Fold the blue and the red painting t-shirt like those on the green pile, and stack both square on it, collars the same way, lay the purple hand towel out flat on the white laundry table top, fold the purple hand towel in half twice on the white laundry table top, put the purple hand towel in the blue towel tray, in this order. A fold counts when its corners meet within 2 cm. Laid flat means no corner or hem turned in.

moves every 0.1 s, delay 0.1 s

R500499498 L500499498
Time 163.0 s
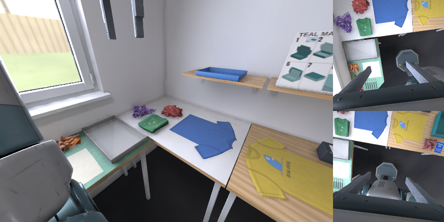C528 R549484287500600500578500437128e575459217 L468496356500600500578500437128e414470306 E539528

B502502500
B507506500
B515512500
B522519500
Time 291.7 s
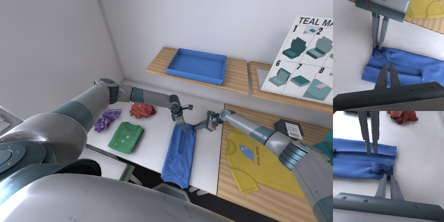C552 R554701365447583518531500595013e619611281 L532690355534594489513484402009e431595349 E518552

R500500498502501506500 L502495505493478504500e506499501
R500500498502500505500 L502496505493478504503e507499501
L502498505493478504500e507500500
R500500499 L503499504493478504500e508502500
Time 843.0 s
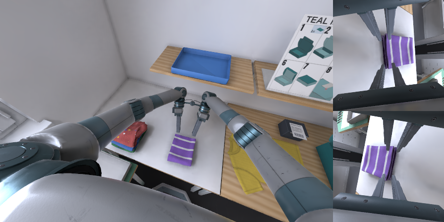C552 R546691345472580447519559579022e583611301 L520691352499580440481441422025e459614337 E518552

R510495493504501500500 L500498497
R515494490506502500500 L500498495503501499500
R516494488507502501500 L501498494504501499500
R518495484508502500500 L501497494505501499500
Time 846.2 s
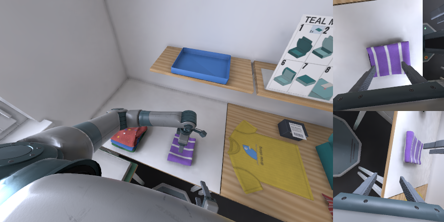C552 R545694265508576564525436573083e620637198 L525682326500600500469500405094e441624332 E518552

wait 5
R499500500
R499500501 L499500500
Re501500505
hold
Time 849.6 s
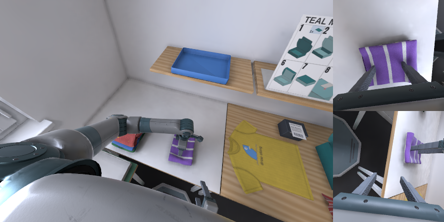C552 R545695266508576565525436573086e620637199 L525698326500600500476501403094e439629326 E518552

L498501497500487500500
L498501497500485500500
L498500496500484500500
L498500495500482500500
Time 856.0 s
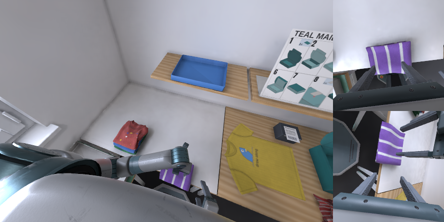C552 R545693266508576565525436573086e621637199 L514697290499600501594501467094e433654282 E518552

hold
hold
hold
hold
R498499499500500500509 L498499500500502500500
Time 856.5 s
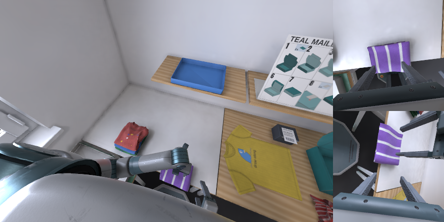C552 R545695266508576565525436572086e620637199 L513699290499600501594501467094e433654281 E518552

R497500499501500500500 L497499501501504500500
R497501499 L496499501501506500500
R497502500 L496499501501506500500
R497502500 L495499501501507499500
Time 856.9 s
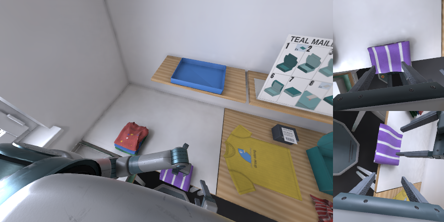C552 R544695266508576565525435572095e620637199 L513699290499600501593502464094e432654282 E518552

R496501500501500499500 L495500501501507499500
R496502499 L494500501501508500500
R495502499 L494499501501509500500
R496503499501500500500 L494499501502510500500
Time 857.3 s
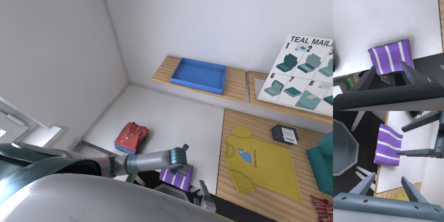C552 R544696266508575566524435572095e619638199 L512699291499600502590501456094e430653284 E518552

R495503500501500500500 L493499501502511499500
R495503500 L493500501502512499500
R494503500502500499500 L492499501502513499500
R494504500 L492500501502515500500
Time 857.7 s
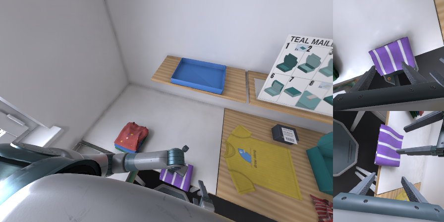C552 R542697266509574566524434571095e618639199 L510699291500600505584502445094e427651287 E518552

R493505499502500499500 L491499501502516500500
R493505499 L492499500503517500500
R493505499502500499500 L491499500503517499500
R493506499 L490500499503519499500
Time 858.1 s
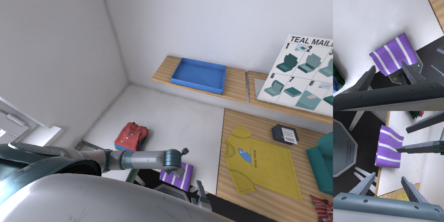C552 R541699266509573568524432570095e615640198 L507699292502600507573504431094e423649291 E518552

R492506499502500499500 L490500500503520499500
R492506500502500499500 L490500499503521500500e486489518
R492507500502500499500 L491500498503521500500
R492507500502500499500 L491499498503522500500
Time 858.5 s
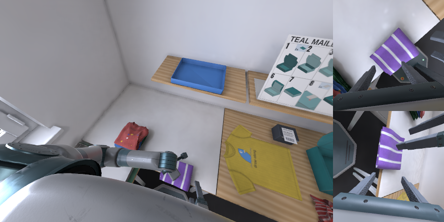C552 R538701266510571569523430568095e613642198 L504699292504599510555506417094e418646295 E518552

R491507500503500499500 L491499497503523499500
R491507499 L490499497504523499500
R491507499502500499500 L491500496504524499500
R491507499502500499500 L492500495504524499500
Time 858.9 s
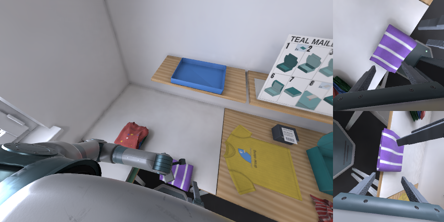C552 R536703266511569571522428566095e609644198 L501699291508599513532509406094e414642301 E518552

R491508499503500499500 L493500495505523499500
R492508499 L492501494510520499500
R492508499503501499500 L492501493514517499503
R492507499503501499500 L491503490517515499500
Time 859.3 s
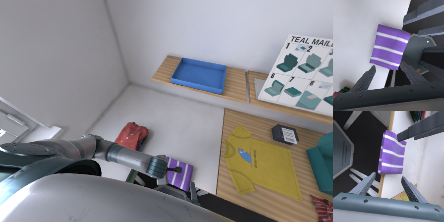C552 R533706266512567573521426564095e606646197 L499699290513598516506516401094e410639304 E518552

R492507499e489505503 L491504489518514499500e494503490
R492507499503500499500 L491505487518513498500e494503488
R493506500503500499503 L492506486517512498500
R493506500503500499500 L492507486516512498500
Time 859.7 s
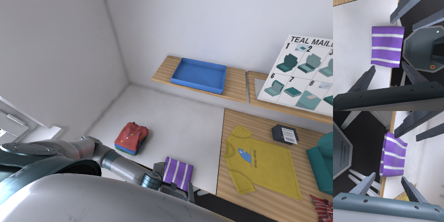C552 R530709266513565575521424561095e602647198 L496701287518593533489535407097e408640301 E518552

R494506499502500499500 L493507486516512498500
R494506499502500499500 L495507487515511498500
R494506499502500499500 L496507488514510499500
R494505499502500499500 L498508491513507498500
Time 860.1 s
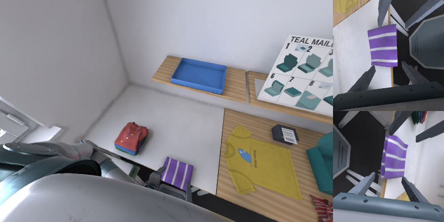C552 R528711266514562577520422559098e599649198 L494704282525585547478552417097e405641296 E518552

R495505499502500499500 L498509493513503497500
R496504499502501499500 L498510494513501496500e502508485
R496504499 L498511494512500496500
R496503499502500499500 L498511495511500496500
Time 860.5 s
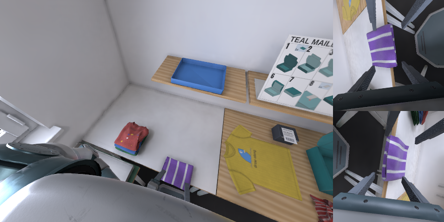C552 R527713266515560579520420557098e596650198 L493707280531576558475565428097e405643291 E518552

R497503500 L499511496510500496503
R497503499501500499500 L499511497509500497500
R497502499 L499511496508500497500
R497502499501500500500 L499510497507500498500
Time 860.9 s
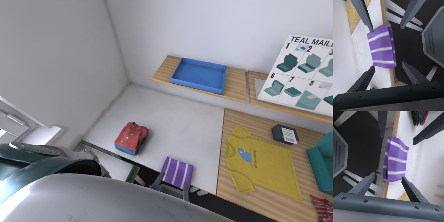C552 R525714266516558580519419556098e595651198 L493710279534567566479574436100e407646286 E518552

R498502500 L499509496506500498500
R498502500501500500500 L500509497506500498500
R498502500 L500508497506500498500
R499501500501500499500
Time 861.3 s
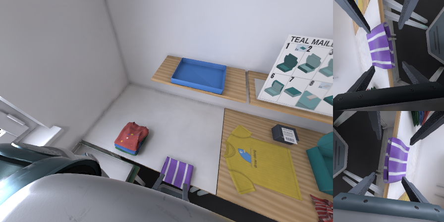C552 R525715266516558580519419555098e593651198 L492714278535560572481580443100e408648282 E518552

L499502499
hold
hold
hold
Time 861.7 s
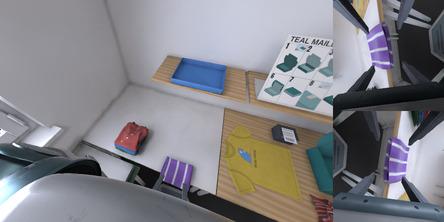C552 R524715266516557581518418554098e593651198 L492715277536557574482582445100e409648281 E518552

hold
hold
L500500500
L501501500
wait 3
R500501500502500500500 L500501501502500499497
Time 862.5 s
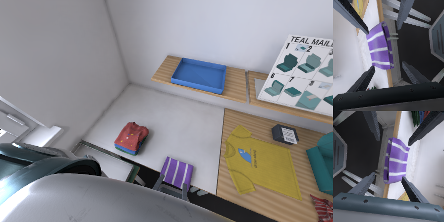C552 R524715266516557581518418554098e593651198 L492716278536557574481582445100e409648281 E518552

R501503502504500499500 L501503502504500498500
R502506504507501498500 L502505504507501497500
R503507507510501497500 L502506506510501497500e511505495
R504509510513501496500 L503507509513501496500
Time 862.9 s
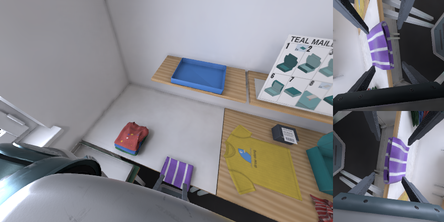C552 R525716267517554583518416551098e592652198 L493717278537554576483584449097e410649280 E518552

R505508513515500495497 L504507512516500495500
R505507515517500494500 L505506514517500494497
R506505515517500494500e481507514 L506504515517500494500
R505502515515500494500 L506502515515500494500e513507487
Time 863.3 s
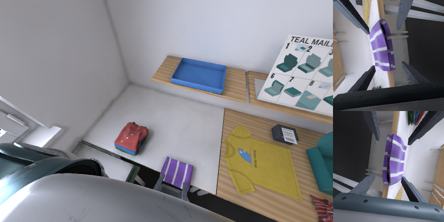C552 R526719271520538590513408536095e586653200 L494719282540538583487592464097e415651277 E518552

R505499515513500495497 L505500515513500495500
R504498514510500496500 L505499514510500496500
R504497512507500497500 L504497513508500498500e505502495
R503497509504500499500 L503498509
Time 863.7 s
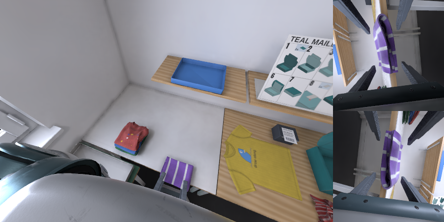C552 R528720276522521595507402520092e581655204 L496719287542521588494598480094e419653274 E518552

L502498504502500500497
hold
hold
R500500499
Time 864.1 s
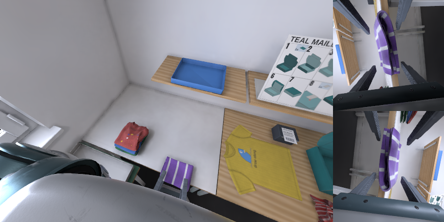C552 R529719279522518596506402517092e580656206 L497719290542517589494598484091e420654273 E518552

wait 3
R500498499500500499497 L499498500
R500496499 L499496500
R501494499 L499495500
R501493499 L499494500500500499494
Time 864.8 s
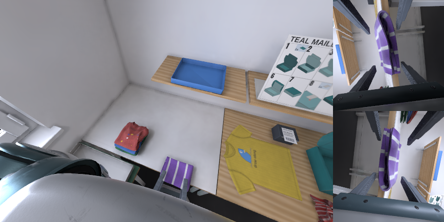C552 R529719279522518596506402517092e580656206 L497718290542518589494598483091e419653273 E518552

R500493498501500500495 L499494499
R498493497501500500490 L499493497500499500494
R497493494 L498492494
R497492493500500500490 L497492492500500500490e492499493
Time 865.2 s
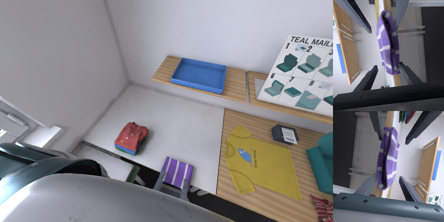C552 R529716278522517596506402516079e582655205 L496716289542518589495598483079e418653274 E518552

R498492493498500500500 L497492493499500500500
R498492494497500501496 L498492494497500501496
R499494496496500502500 L499494496496500501500
R500495499495500502497 L500495498495500502497
